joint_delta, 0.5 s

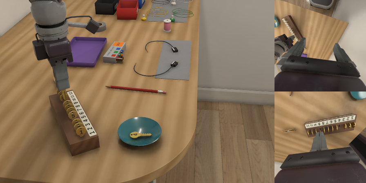R joints -3 68 22 58 -1 32 -116, 538 -164 879, -1 -1 -100, -87 -49 1, 1. L joints -22 33 7 103 0 37 22, 438 41 1102, 0 0 -100, 0 100 0, 94. Torso joints 866. Camera -115 -407 1293, 83 8 -55, 8 -100 -3

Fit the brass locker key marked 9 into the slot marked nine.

R501519499487501492498502 L500501500499500501500500
